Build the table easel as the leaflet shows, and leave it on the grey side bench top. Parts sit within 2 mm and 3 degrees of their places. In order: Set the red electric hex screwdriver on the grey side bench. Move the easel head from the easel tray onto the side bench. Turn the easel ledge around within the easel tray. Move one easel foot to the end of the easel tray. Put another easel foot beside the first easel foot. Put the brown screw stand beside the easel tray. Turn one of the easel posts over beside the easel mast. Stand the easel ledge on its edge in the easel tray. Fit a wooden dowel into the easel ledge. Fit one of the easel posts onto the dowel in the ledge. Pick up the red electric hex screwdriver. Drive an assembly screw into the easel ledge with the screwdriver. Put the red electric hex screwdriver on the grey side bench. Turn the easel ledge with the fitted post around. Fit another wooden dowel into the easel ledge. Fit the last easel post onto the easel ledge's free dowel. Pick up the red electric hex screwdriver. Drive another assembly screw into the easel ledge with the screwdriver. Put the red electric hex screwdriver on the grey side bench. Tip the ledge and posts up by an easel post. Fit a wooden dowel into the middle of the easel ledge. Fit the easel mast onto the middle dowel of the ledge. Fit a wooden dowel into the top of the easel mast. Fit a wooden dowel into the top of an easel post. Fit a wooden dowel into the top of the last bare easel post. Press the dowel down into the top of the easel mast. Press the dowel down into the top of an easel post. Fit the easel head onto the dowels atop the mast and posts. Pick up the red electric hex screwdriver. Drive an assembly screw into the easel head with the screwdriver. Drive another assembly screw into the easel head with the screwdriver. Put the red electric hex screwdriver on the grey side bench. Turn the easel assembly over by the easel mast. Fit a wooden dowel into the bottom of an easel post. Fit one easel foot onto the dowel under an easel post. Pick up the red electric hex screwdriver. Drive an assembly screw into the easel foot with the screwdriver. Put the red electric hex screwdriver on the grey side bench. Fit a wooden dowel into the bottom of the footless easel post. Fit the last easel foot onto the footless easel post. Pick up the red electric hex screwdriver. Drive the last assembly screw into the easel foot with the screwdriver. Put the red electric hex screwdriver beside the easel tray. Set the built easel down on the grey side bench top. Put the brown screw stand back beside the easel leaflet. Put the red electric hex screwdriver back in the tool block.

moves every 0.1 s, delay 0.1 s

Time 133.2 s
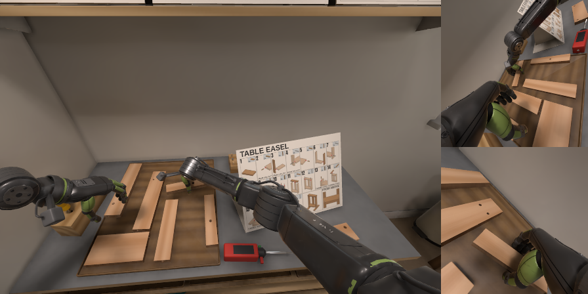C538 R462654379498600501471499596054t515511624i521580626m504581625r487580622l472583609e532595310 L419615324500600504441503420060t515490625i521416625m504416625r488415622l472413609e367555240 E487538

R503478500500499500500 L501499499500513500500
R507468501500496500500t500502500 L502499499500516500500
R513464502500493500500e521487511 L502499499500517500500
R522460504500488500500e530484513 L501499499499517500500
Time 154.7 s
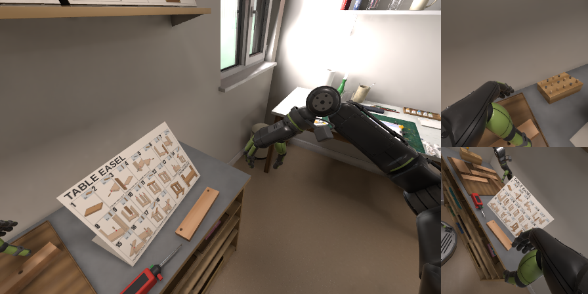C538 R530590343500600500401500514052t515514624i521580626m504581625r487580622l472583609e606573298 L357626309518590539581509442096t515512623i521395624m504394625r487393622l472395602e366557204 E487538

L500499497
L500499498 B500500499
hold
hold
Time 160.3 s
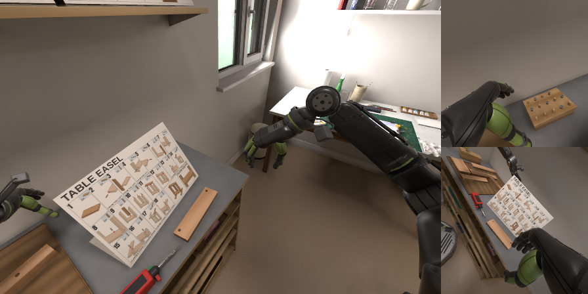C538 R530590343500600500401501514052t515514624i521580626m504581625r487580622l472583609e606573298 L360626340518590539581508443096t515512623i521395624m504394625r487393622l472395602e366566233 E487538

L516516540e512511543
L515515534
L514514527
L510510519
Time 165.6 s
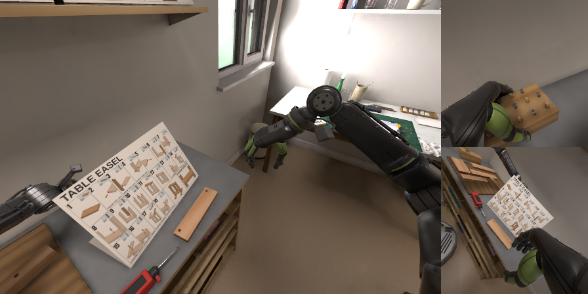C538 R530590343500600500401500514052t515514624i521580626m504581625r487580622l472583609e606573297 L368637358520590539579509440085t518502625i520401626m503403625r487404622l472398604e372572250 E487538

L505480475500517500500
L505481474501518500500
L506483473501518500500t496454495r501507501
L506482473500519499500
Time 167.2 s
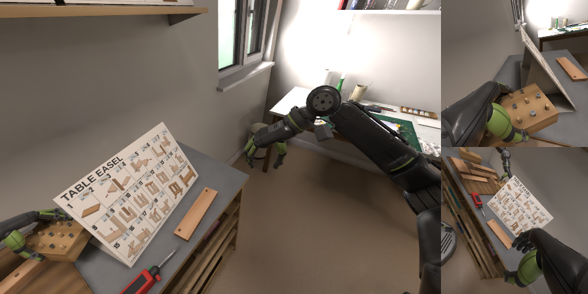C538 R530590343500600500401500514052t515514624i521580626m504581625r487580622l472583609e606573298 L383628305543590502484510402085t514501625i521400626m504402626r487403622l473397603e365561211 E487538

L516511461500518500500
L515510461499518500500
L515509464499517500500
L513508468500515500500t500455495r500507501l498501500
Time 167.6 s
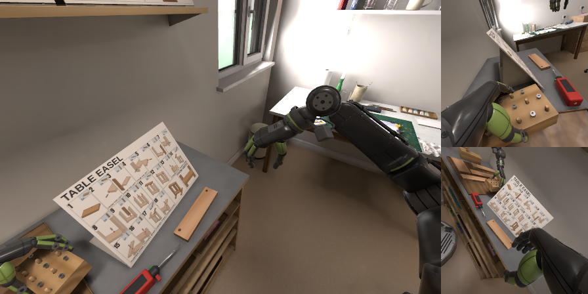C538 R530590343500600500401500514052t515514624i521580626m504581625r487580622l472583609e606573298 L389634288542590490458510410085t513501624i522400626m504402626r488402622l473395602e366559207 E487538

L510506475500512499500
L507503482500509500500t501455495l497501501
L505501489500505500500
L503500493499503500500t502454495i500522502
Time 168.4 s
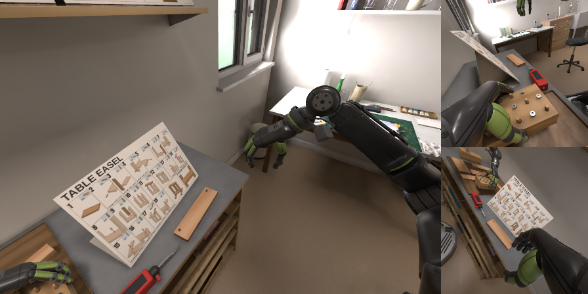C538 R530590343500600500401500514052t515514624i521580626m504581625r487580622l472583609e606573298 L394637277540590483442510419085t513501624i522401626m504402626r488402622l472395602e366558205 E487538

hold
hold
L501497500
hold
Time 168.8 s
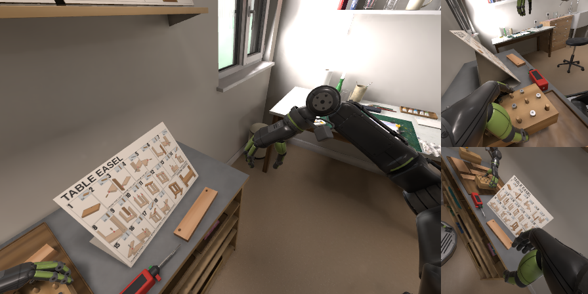C538 R530590343500600500401500514052t515514624i521580626m504581625r487580622l472583609e606573298 L393637277540590483442510419085t514501625i522401626m504402626r488402622l472395602e366558205 E487538

hold
hold
L502506501502500501500t503455496i499522503l500501500
L503515501503500503500
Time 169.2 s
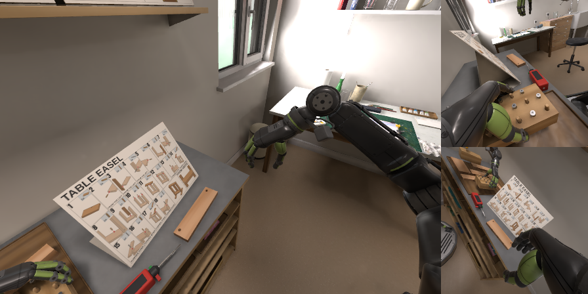C538 R530590343500600500401500514052t515514624i521580626m504581625r487580622l472583609e606573298 L394638277539590483442510419085t514501625i522401626m504402626r488402622l472395602e366559206 E487538

L503519501503500503500
L502517501502500503500t501455495l499501501
L502513500501500502500
L501509499501500501500
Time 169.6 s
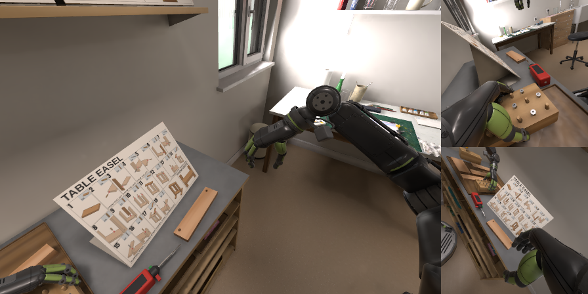C538 R530590343500600500401501514052t515514624i521580626m504581625r487580622l472583609e606573298 L394647278536592486442510419085t516501625i521400626m504402626r487402622l472396603e365561208 E487538

L501505499t500455495l500499500
L501502500
hold
hold
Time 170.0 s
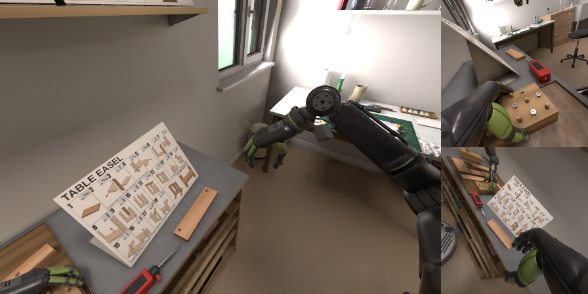C538 R530590343500600500401500514052t515514624i521580626m504581625r487580622l472583609e606573298 L394649279535593487442511419085t517501625i521399626m504402626r487402622l472396602e365562209 E487538

hold
L500498500
hold
hold
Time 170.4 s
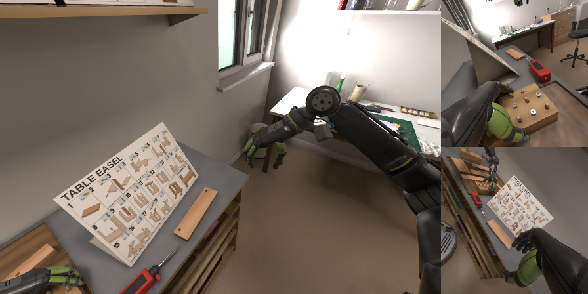C538 R530590343500600500401500514052t515514624i521580626m504581625r487580622l472583609e606573298 L394649279535593487442511419085t516501625i521399626m504402626r488402622l472396602e365562209 E487538

hold
L501497499t498455495
hold
hold
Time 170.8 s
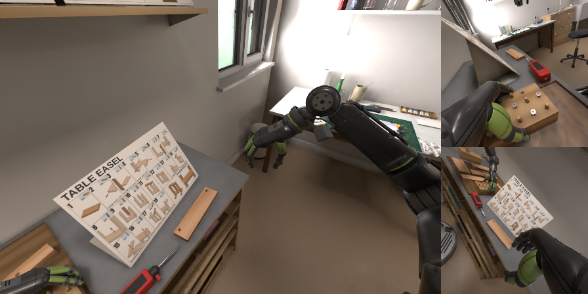C538 R530590343500600500401500514052t515514624i521580626m504581625r487580622l472583609e606573298 L394648278535593487442511419085t516501625i521399626m504402626r487402622l472396602e365562209 E487538

hold
hold
L501499499t499477500i500512502m501507500r500503500
Lt501500500i500501500m500501500r500501500
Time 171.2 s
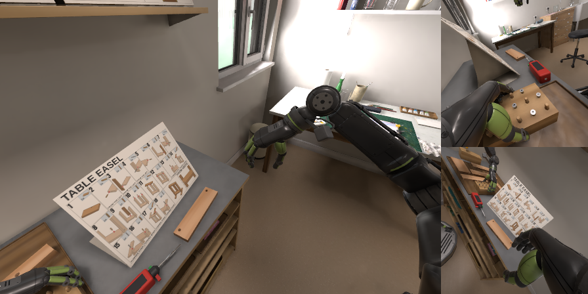C538 R530590343500600500401500514052t515514624i521580626m504581625r487580622l472583609e606573298 L394648278535593487442511419085t515501625i521399626m504402626r487402622l472396602e365562209 E487538

Lt500502500i500498500m500498500r500498500l500499499
Lt500503500i500496499m500496500r500496500
L500499499t500507499i500497499m500493500r500493500
Lt500508498i500498499m500495499l499498499
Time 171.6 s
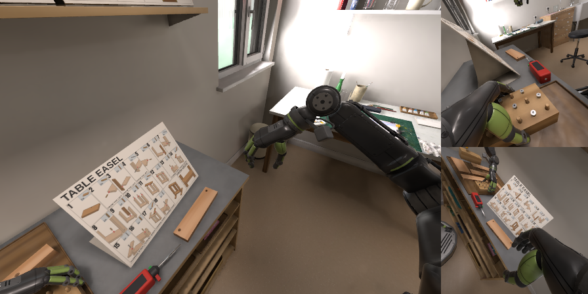C538 R530590343500600500401500514052t515514624i521580626m504581625r487580622l472583609e606573298 L394648278535593487442511419093t516505624i521396625m504398626r487399622l473397603e365562209 E487538

Lt500505499i500499500m500498500
hold
hold
Ll500501500
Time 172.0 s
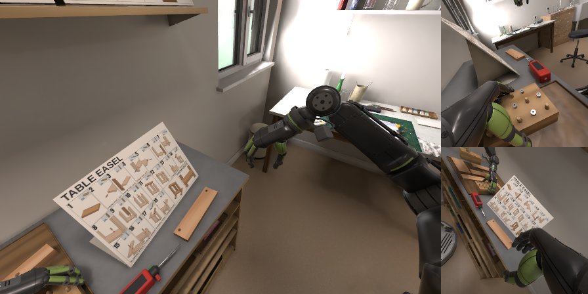C538 R530590343500600500401500514052t515514624i521580626m504581625r487580622l472583609e606573298 L394649278535593487442511419096t515512623i521394624m504395626r487395622l472395602e365562209 E487538

Ll500501501
hold
hold
hold
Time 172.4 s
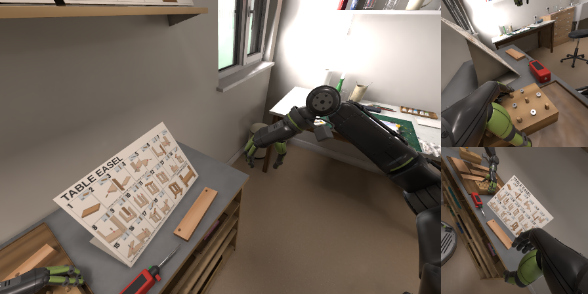C538 R530590343500600500401500514052t515514624i521580626m504581625r487580622l472583609e606573298 L394649278535593487442511419096t515512623i521395624m504395626r487395622l472396602e365562209 E487538

hold
hold
hold
hold
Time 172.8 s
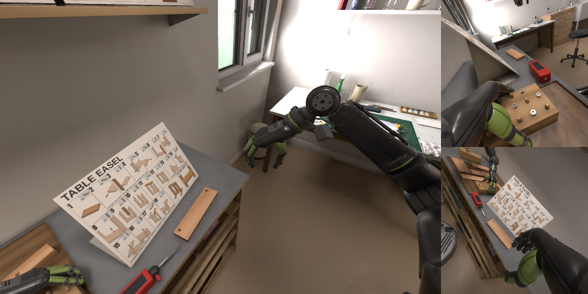C538 R530590343500600500401500514052t515514624i521580626m504581625r487580622l472583609e606573298 L394649279535593487442511419096t515512623i521395624m504395626r487395622l472396602e365562209 E487538

hold
hold
hold
hold
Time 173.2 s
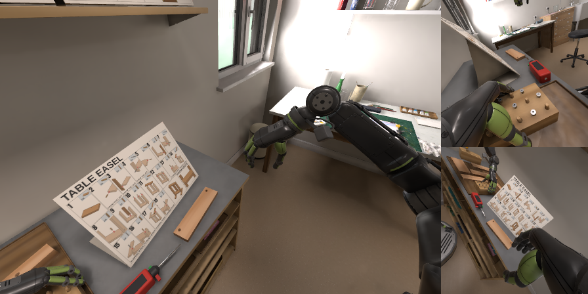C538 R530590343500600500401500514052t515514624i521580626m504581625r487580622l472583609e606573298 L394649279535593487442511419096t515512623i521395624m504395626r487395622l472396602e365562209 E487538

hold
hold
hold
hold
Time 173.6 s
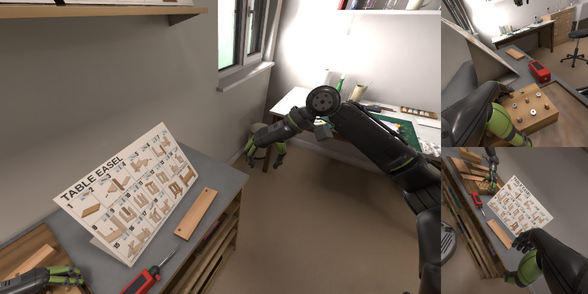C538 R530590343500600500401500514052t515514624i521580626m504581625r487580622l472583609e606573298 L394649279535593487442511419096t515512623i521395624m504395626r487395622l472396602e365562209 E487538

hold
hold
hold
hold
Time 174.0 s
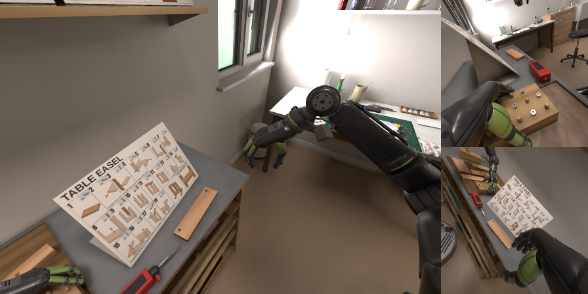C538 R530590343500600500401500514052t515514624i521580626m504581625r487580622l472583609e606573298 L394649279535593487442511419096t515512623i521395624m504395626r487395622l472396602e365562209 E487538

hold
hold
hold
hold
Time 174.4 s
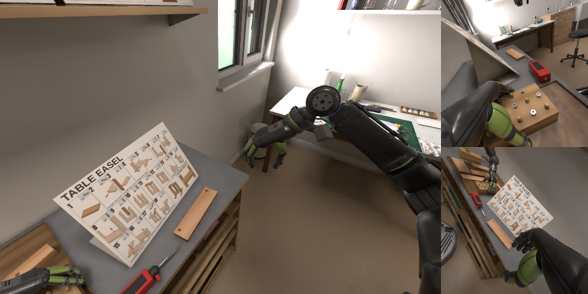C538 R530590343500600500401500514052t515514624i521580626m504581625r487580622l472583609e606573298 L394649279535593487442511419096t515512623i521395624m504395626r487395622l472396602e365562209 E487538

hold
hold
hold
hold
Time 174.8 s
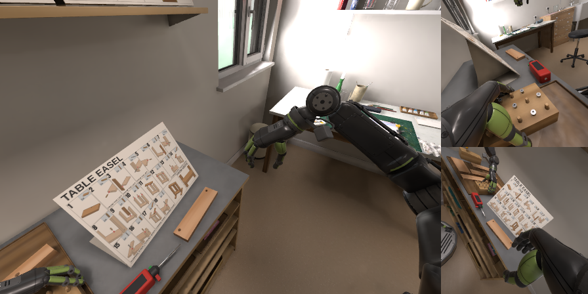C538 R530590343500600500401500514052t515514624i521580626m504581625r487580622l472583609e606573298 L394649279535593487442511419096t515512623i521395624m504395626r487395622l472396602e365562209 E487538

hold
hold
hold
hold
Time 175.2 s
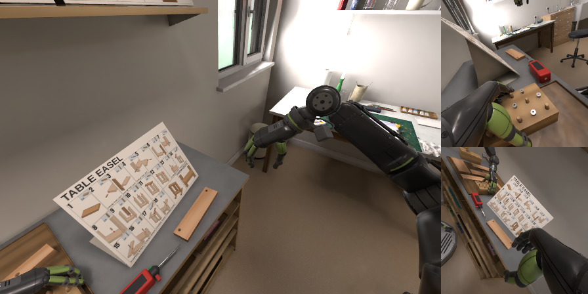C538 R530590343500600500401500514052t515514624i521580626m504581625r487580622l472583609e606573298 L394649279535593487442511419096t515512623i521395624m504395626r487395622l472396602e365562209 E487538

hold
hold
hold
hold
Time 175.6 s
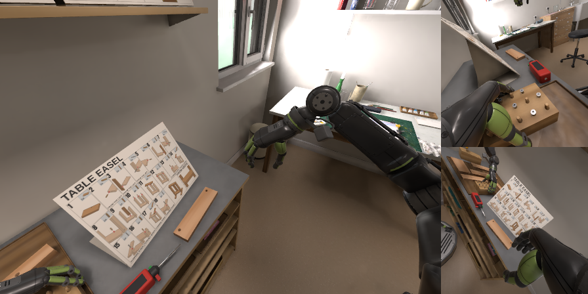C538 R530590343500600500401500514052t515514624i521580626m504581625r487580622l472583609e606573298 L394649279535593487442511419096t515512623i521395624m504395626r487395622l472396602e365562209 E487538

hold
hold
hold
hold
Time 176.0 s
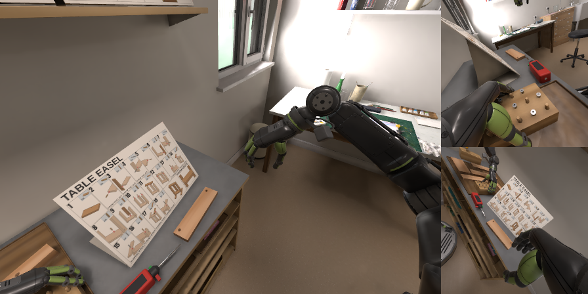C538 R530590343500600500401500514052t515514624i521580626m504581625r487580622l472583609e606573298 L394649279535593487442511419096t515512623i521395624m504395626r487395622l472396602e365562209 E487538

hold
hold
hold
hold
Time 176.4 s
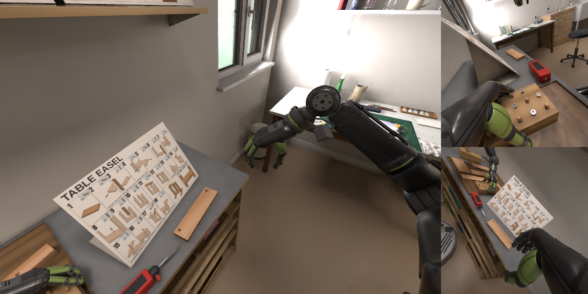C538 R530590343500600500401500514052t515514624i521580626m504581625r487580622l472583609e606573298 L394649279535593487442511419096t515512623i521395624m504395626r487395622l472396602e365562209 E487538

hold
hold
hold
hold
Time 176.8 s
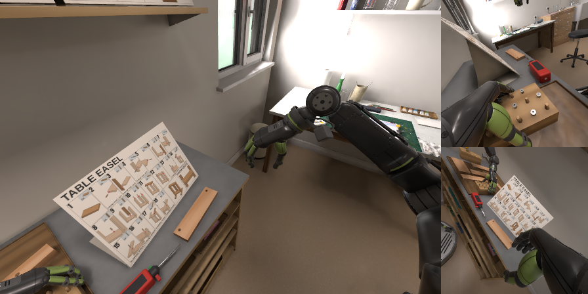C538 R530590343500600500401500514052t515514624i521580626m504581625r487580622l472583609e606573298 L394649279535593487442511419096t515512623i521395624m504395626r487395622l472396602e365562209 E487538

hold
hold
hold
hold
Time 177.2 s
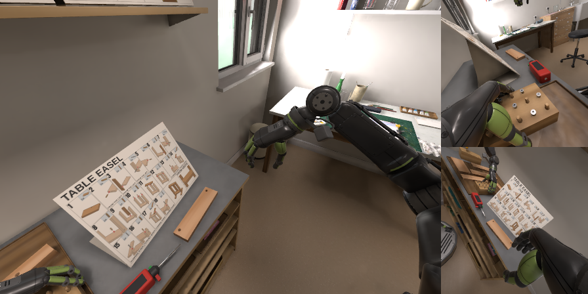C538 R530590343500600500401500514052t515514624i521580626m504581625r487580622l472583609e606573298 L394649279535593487442511419096t515512623i521395624m504395626r487395622l472396602e365562209 E487538

hold
hold
hold
hold
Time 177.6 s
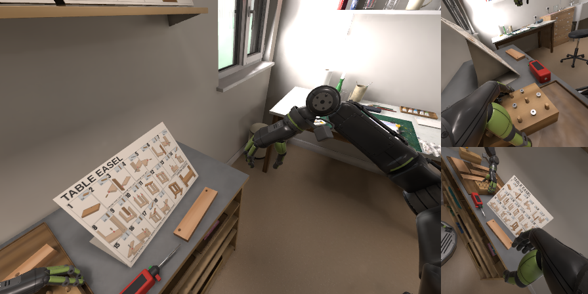C538 R530590343500600500401500514052t515514624i521580626m504581625r487580622l472583609e606573298 L394649279535593487442511419096t515512623i521395624m504395626r487395622l472396602e365562209 E487538

hold
hold
hold
hold
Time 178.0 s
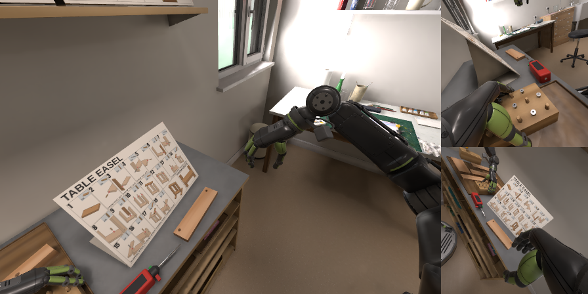C538 R530590343500600500401500514052t515514624i521580626m504581625r487580622l472583609e606573298 L394649279535593487442511419096t515512623i521395624m504395626r487395622l472396602e365562209 E487538

hold
hold
hold
hold
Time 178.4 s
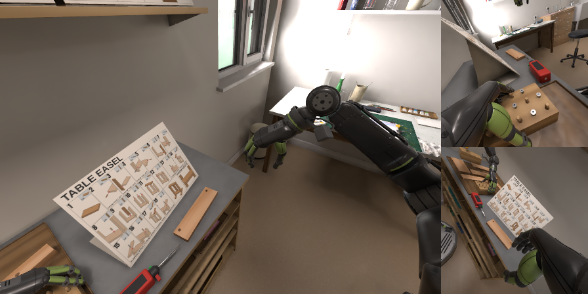C538 R530590343500600500401500514052t515514624i521580626m504581625r487580622l472583609e606573298 L394649279535593487442511419096t515512623i521395624m504395626r487395622l472396602e365562209 E487538

hold
hold
hold
hold
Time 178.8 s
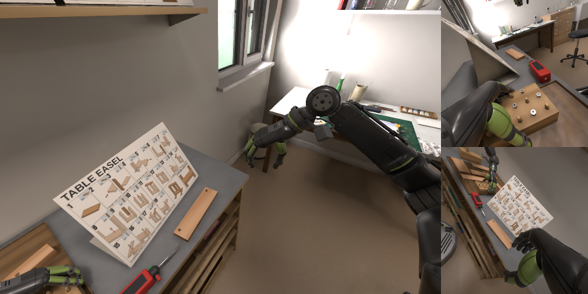C538 R530590343500600500401500514052t515514624i521580626m504581625r487580622l472583609e606573298 L394649279535593487442511419096t515512623i521395624m504395626r487395622l472396602e365562209 E487538

hold
hold
hold
hold
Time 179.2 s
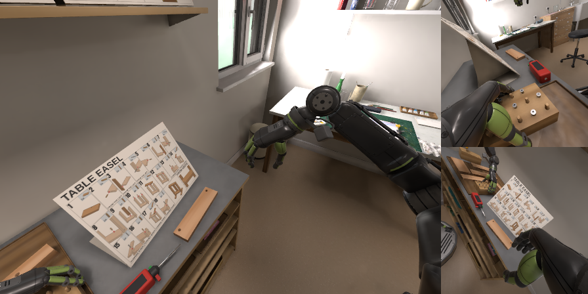C538 R530590343500600500401500514052t515514624i521580626m504581625r487580622l472583609e606573298 L394649279535593487442511419096t515512623i521395624m504395626r487395622l472396602e365562209 E487538

hold
hold
hold
hold
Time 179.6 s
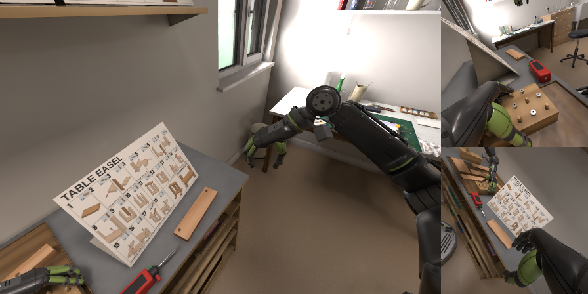C538 R530590343500600500401500514052t515514624i521580626m504581625r487580622l472583609e606573298 L394649279535593487442511419096t515512623i521395624m504395626r487395622l472396602e365562209 E487538

hold
hold
L501493499m500499500r500499500
L502485499
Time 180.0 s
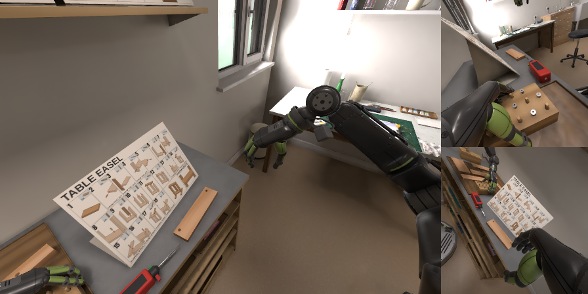C538 R530590343500600500401500514052t515514624i521580626m504581625r487580622l472583609e606573298 L394648278535593487442511419096t515512623i521395624m504395626r487395622l472396602e365561209 E487538

L501476499
L501470499
L501469499
L501472500
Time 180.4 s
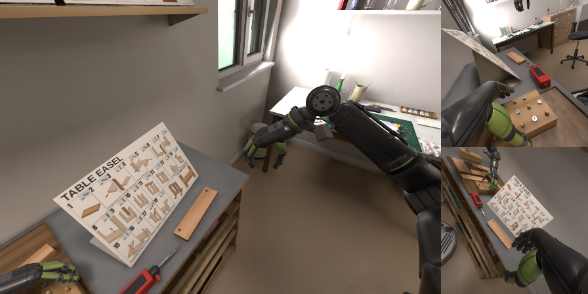C538 R530590343500600500401500514052t515514624i521580626m504581625r487580622l472583609e606573298 L394638278535593487442511419096t515512623i521395624m504394626r487394622l472396602e366557204 E487538

L501478500
L501484500
L500490499
L500493499
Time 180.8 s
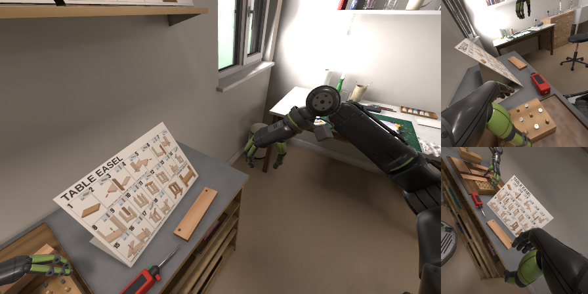C538 R530590343500600500401500514052t515514624i521580626m504581625r487580622l472583609e606573298 L394629279535593487442511419096t515512623i521395624m504394626r487394622l472396602e367555201 E487538

hold
hold
hold
hold
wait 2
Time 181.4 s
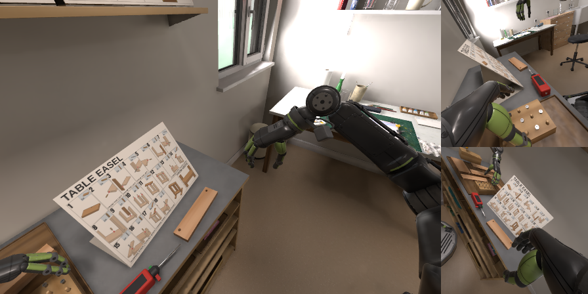C538 R530590343500600500401500514052t515514624i521580626m504581625r487580622l472583609e606573298 L394628278535593487442511419096t515512623i521395624m504394626r487394622l472396602e367555201 E487538

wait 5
B500500506
B500499519
B500498533
B501498546
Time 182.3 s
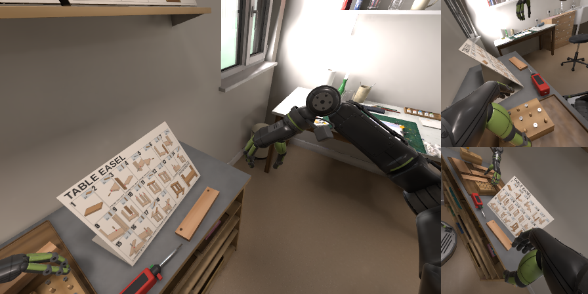C538 R530590343500600500401500514052t515514624i521580626m504581625r487580622l472583609e605573300 L394628278535593487442511419096t515512623i521395624m504394626r487394622l472396602e367555199 E487538

B501498556
B501497564
B501497569
B501497573
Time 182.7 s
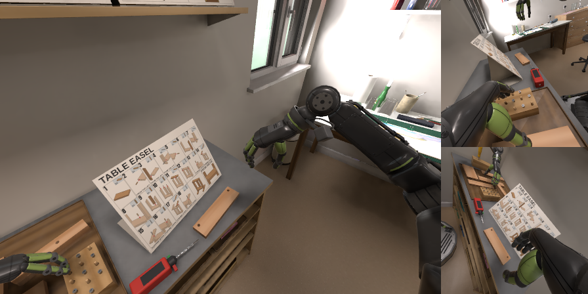C538 R530590343500600500401500514052t515514624i521580626m504581625r487580622l472583609e604573301 L394628278535593487442511419096t515512623i521395624m504394626r487394622l472396602e367555197 E487538

B500497572
B500497569
B501497563
B501497554
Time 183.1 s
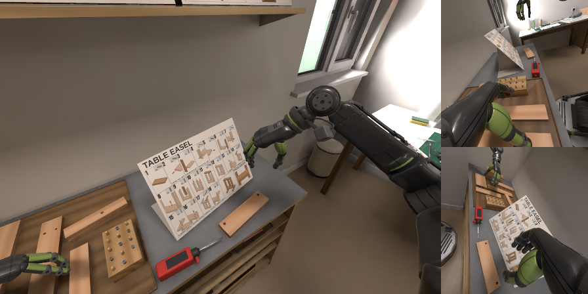C538 R530590343500600500401501514052t515514624i521580626m504581625r487580622l472583609e604573301 L394628278535593487442511419096t515512623i521395624m504394626r487394622l472396602e367554198 E487538

B501498543
B500499530
B500500516
hold
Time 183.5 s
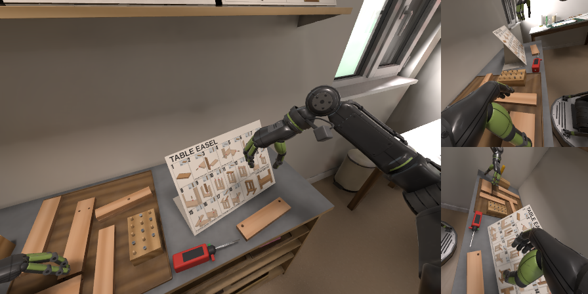C538 R530590343501600500401501514052t515514624i521580626m504581625r487580622l472583609e605573298 L394628278535593487442511419096t515512623i521395624m504394626r487394622l472396602e367554200 E487538

hold
hold
hold
hold
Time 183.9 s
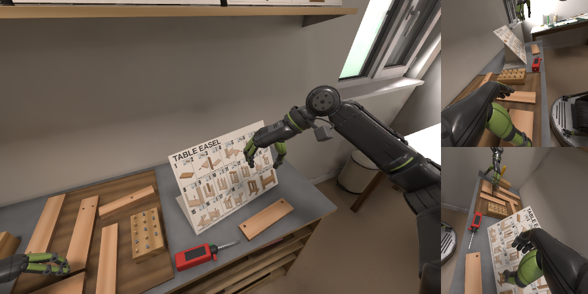C538 R530590343500600500401500514052t515514624i521580626m504581625r487580622l472583609e606573298 L394628278535593487442511419096t515512623i521395624m504394626r487394622l472396602e367555201 E487538

hold
L499501508502503502500t500487501i500508501m500508499r500508500l500506503
L496504517504506504500t500484501i500512501m500511499r500512500l500508504
L494507526506509507500t499492501i500513500m500511500r500511499
